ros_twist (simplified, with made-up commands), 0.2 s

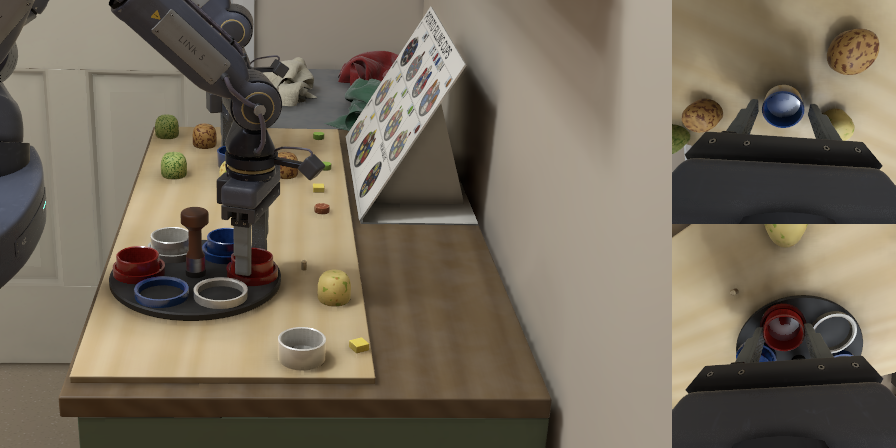R 504 -160 51, 0 0 -100, -31 -95 0, 57. L 462 311 38, 0 0 -100, 29 -96 0, 72. Base. Camera 532 -1518 682, 6 92 -39, 100 -5 3

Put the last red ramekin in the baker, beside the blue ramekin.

right_twist: {linear: {x: 0.000, y: 0.000, z: 0.000}, angular: {x: 0.00, y: 0.00, z: 0.00}}
right_gripper: {position: 0.072}
left_twist: {linear: {x: 0.000, y: 0.000, z: 0.000}, angular: {x: 0.00, y: 0.00, z: 0.00}}
left_gripper: {position: 0.052}
cmd_vel: {linear: {x: 0.000, y: 0.000}, angular: {z: 0.00}}
